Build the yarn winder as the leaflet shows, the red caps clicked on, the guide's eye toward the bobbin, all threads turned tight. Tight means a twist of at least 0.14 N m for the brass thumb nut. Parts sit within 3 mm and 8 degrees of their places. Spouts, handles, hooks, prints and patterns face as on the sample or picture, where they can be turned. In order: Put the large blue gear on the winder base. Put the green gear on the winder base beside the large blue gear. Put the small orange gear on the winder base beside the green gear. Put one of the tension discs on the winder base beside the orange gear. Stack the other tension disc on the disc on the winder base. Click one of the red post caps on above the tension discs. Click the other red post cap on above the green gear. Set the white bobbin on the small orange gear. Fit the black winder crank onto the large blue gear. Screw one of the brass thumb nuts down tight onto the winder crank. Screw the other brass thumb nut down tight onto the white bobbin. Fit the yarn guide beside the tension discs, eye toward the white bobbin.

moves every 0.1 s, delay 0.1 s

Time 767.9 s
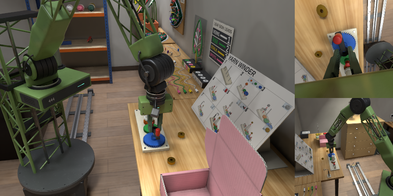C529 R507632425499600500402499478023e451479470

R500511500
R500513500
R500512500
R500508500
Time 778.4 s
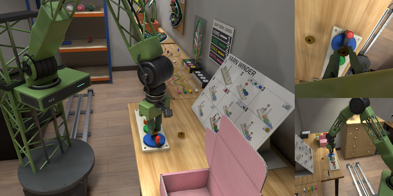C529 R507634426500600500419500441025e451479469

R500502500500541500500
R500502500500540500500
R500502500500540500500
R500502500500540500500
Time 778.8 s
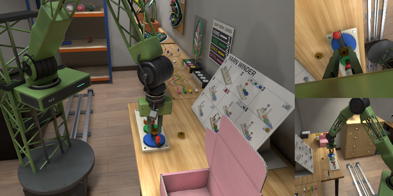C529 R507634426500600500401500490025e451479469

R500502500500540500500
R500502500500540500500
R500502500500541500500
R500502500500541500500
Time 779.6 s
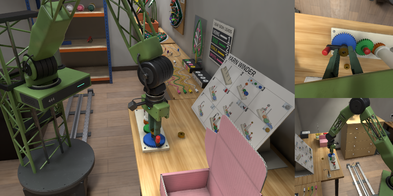C529 R507634426500600500455500589025e451479469

R500502500500541500500
R500502500500541500500
R500502500500540500500
R500502500500535500500
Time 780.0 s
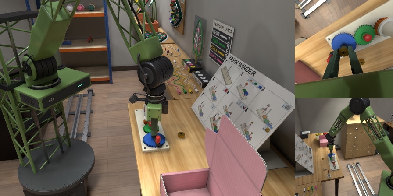C529 R507634426500600500514500599025e451479469

R500502500500520500500
R500502500500507500500
hold
hold
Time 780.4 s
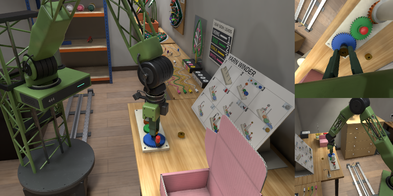C529 R507634426500600500538500592025e451479469

R500501500500500500510
R500501500500497500500
R500500500500483500500
R500499500500468500500
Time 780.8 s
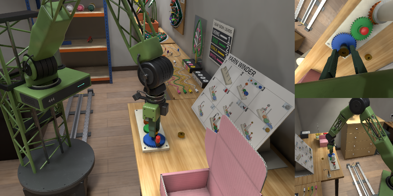C529 R507634426500600500534500594035e451479469

R500500500500461500500
R500500500500460500500
R500500500500460500500
R500500500500460500500
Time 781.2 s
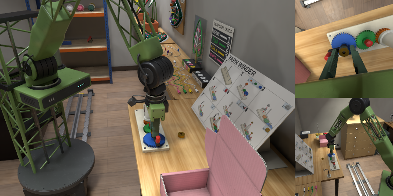C529 R507634426500600500469500595035e451479469

R500500500500460500500
R500500500500460500500
R500500500500459500500
R500500500500459500500
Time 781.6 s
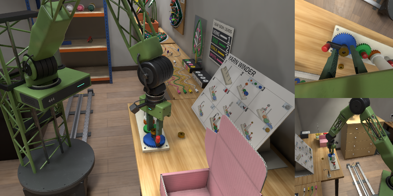C529 R507634426500600500420500559035e451479469

R500500500500460500500
R500500500500460500500
R500501500500460500500
R499500500500460500500
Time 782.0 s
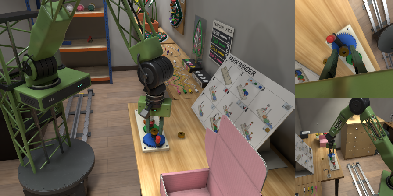C529 R507634426500600500401500510035e451479469

R500500500500460500500
R500500500500460500500
R500500500500459500500
R500500500500459500500
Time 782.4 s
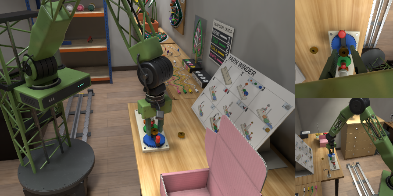C529 R507634426500600500413500451035e451479469

R500500500500460500500
R500500500500460500500
R500500500500460500500
R500500500500460500500
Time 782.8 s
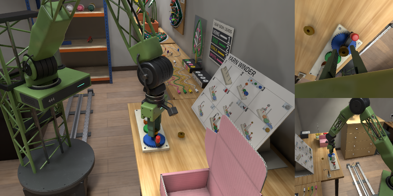C529 R507634426500600500457500410035e451479469

R500500500500460500500
R500500500500460500500
R500500500500459500500
R500500500500459500500
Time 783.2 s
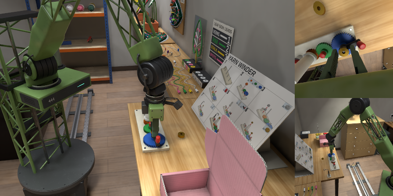C529 R507634426500600500517500401035e451479469

R500500500500460500500
R500500500500460500500
R500500500500460500500
R500500500500460500500
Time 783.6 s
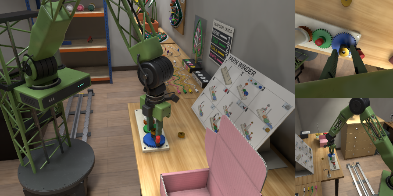C529 R507634425500600501571500429035e451479469

R500500501500460500500
R500500501500460500500
R500500500500460500500
R500500499500459500500
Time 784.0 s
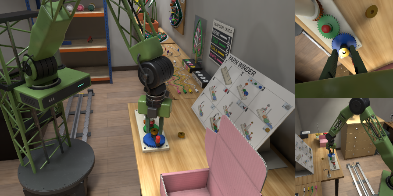C529 R507634426500600500599501483035e451479469

R500500500500461499500
R500500500500470499500
R500500500500481500500
R500500500500491500500
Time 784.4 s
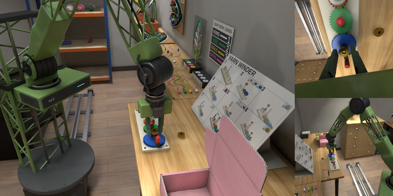C529 R507634426500600500594500533035e451479469

R500500500500497500500
hold
R500500500500500500481
R500500500
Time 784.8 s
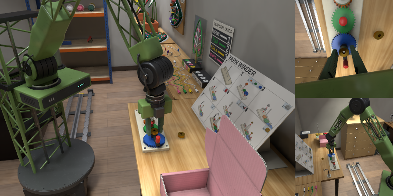C529 R507634426500600500592500538035e451479469

hold
hold
R500500500500502500500
R500500500500515500500
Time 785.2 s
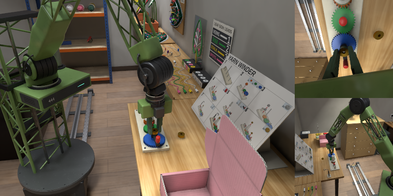C529 R507634426500600500593500538025e451479469

R500500500500531500500
R500500500500538500500
R500500500500540500500
R500500500500540500500
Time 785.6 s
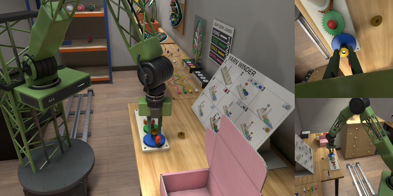C529 R507634426500600500599500485025e451479469

R500500500500539500500
R500500500500539500500
R500500500500540500500
R500500500500540500500
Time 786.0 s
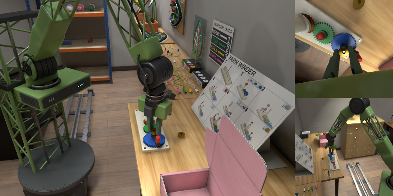C529 R507634426500600500573500432025e451479469

R500500500500540500500
R500500500500540500500
R500500500500540500500
R500500500500539500500
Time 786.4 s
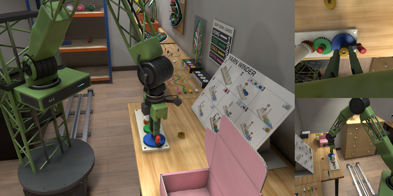C529 R507634426500600500528500404025e451479469

R500500500500539500500
R500500500500540500500
R500500500500540500500
R500500500500540500500
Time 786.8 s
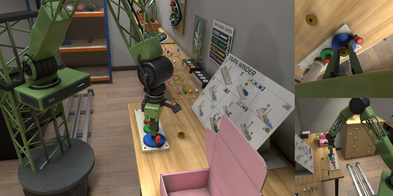C529 R507634426500600500469500405025e451479469

R500500500500540500500
R500500500500539500500
R500500500500539500500
R500500500500540500500
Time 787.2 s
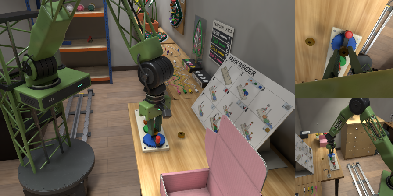C529 R507634426500600500421500439025e451479469

R500500500500540500500
R500500500500540500500
R500500500500539500500
R500500500500539500500
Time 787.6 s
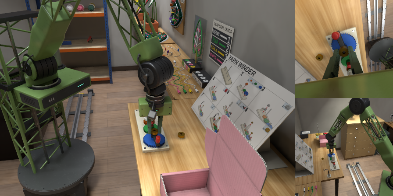C529 R507634426500600500400500495025e451479469

R500500500500540500500
R500500500500540500500
R500500500500540500500
R500501500500540500500
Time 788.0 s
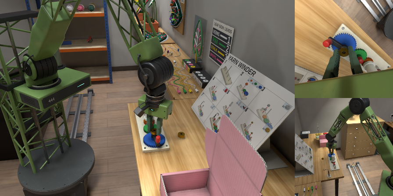C529 R507634426500600500415500553025e451479469

R500501500500539500500
R500501500500539500500
R500501500500540500500
R500501500500540500500
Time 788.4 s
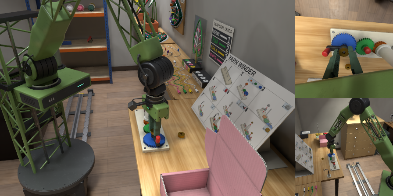C529 R507634426500600500460500592025e451479469

R500501500500540500500
R500501500500540500500
R500501500500539500500
R500501500500530500500
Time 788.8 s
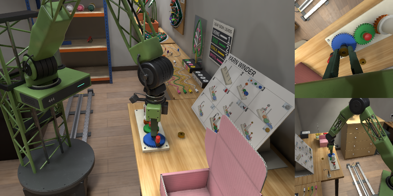C529 R507634426500600500519500598025e451479469

R500501500500515500500
hold
hold
R500500500500499500510
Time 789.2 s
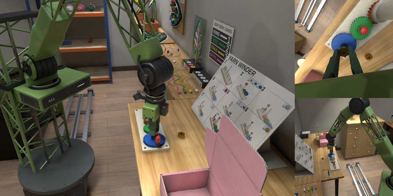C529 R507634426500600500539500592025e451479469

hold
hold
hold
R500500500500497500500
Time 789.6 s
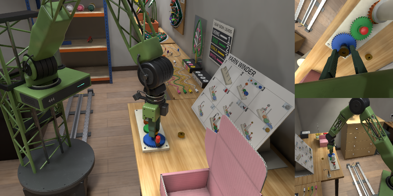C529 R507634426500600500539500592035e451479469

R500500500500483500500
R500500500500468500500
R500500500500461500500
R500500500500460500500
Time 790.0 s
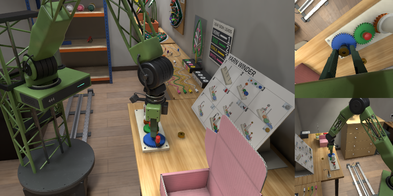C529 R507634426500600500507500600035e451479469

R500500500500460500500
R500500500500460500500
R500500500500459500500
R500500500500459500500
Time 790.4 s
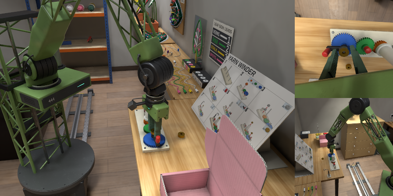C529 R507634426500600500448500585035e451479469

R500500500500460500500
R500500500500460500500
R500500500500460500500
R500500500500460500500
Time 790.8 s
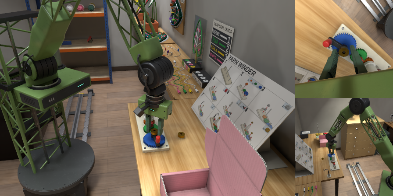C529 R507634426500600500408500540035e451479469

R500500500500460500500
R500500500500460500500
R500500500500459500500
R500500500500459500500
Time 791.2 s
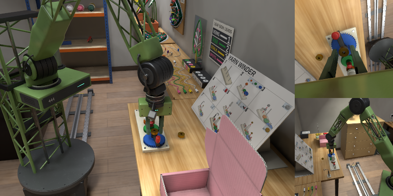C529 R507634426500600500402500480035e451479469

R500500500500460500500
R500500500500460500500
R500500500500460500500
R500500500500460500500
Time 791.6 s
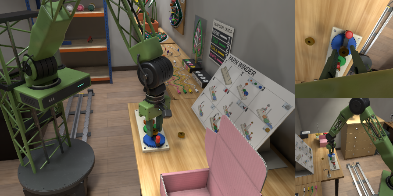C529 R507634426500600500432500427035e451479469

R500500500500460500500
R500500500500460500500
R500500500500460500500
R500500500500459500500
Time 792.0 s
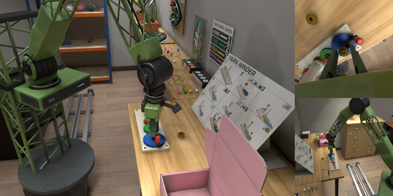C529 R507634426500600500486500401035e451479469

R500500500500459500500
R500500500500460500500
R500500500500460500500
R500500500500460500500
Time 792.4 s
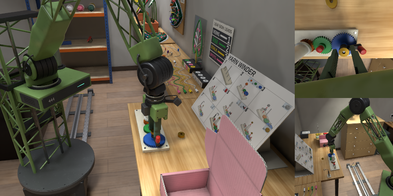C529 R507634426500600500553500415035e451479469

R500500500500460500500
R500500500500460500500
R500500500500459500500
R500500500500459500500
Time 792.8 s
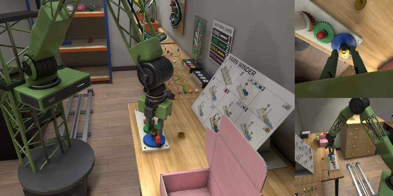C529 R507634426500600500589500454035e451479469

R500500500500460500500
R500500500500460500500
R500500500500461500500
R500500500500470500500
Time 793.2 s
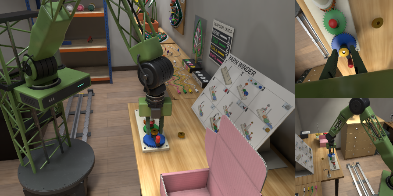C529 R507634426500600500598500521035e451479469

R500500500500481500500
R500500500500491500500
hold
hold
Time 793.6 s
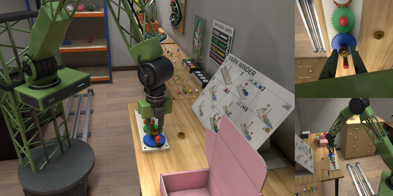C529 R507634426500600500593500538035e451479469

R500500500500500500482
hold
hold
hold
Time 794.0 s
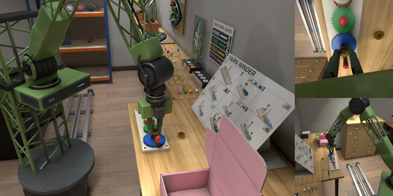C529 R507634426500600500593500538026e451479469

R500500500500502500500
R500500500500515500500
R500500500500531500500
R500500500500538500500
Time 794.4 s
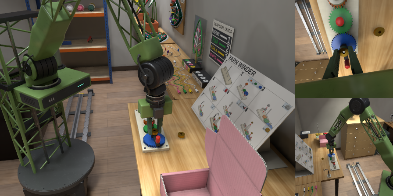C529 R507634426500600500597500523025e451479469

R500500500500539500500
R500500500500540500500
R500500500500540500500
R500500500500539500500
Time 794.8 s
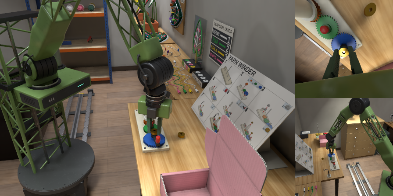C529 R507634426500600500590500456025e451479469

R500500500500539500500
R500501500500540500500
R500501500500540500500
R500501500500540501500
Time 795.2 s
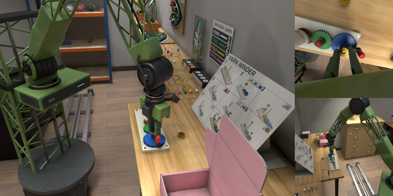C529 R507634426500600500550500413025e451479469

R500501500500540501500
R500501500500539500500
R500501500500539500500
R500501500500540500500
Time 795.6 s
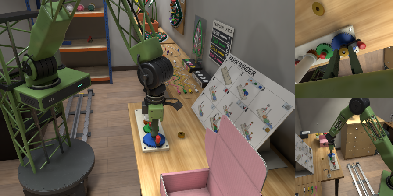C529 R507634426500600500499500400025e451479469

R500501500500540500500
R500501500500540500500
R500501500500540500500
R500501500500539500500
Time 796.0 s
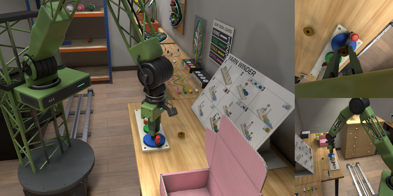C529 R507634426500600500442500418025e451479469

R500501500500539500500
R500501500500540500500
R500501500500540500500
R500501500500540500500
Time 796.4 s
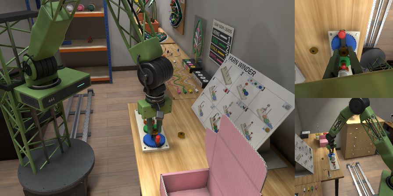C529 R507634426500600500406500466025e451479469

R500501500500540500500
R500501500500539500500
R500501500500539500500
R500501500500540500500
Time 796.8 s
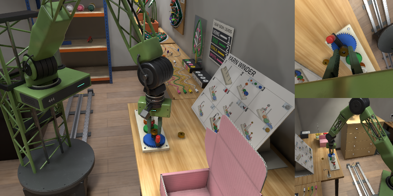C529 R507634426500600500403500525025e451479469

R500501500500540500500
R500501500500540500500
R500501500500540500500
R500501500500539500500
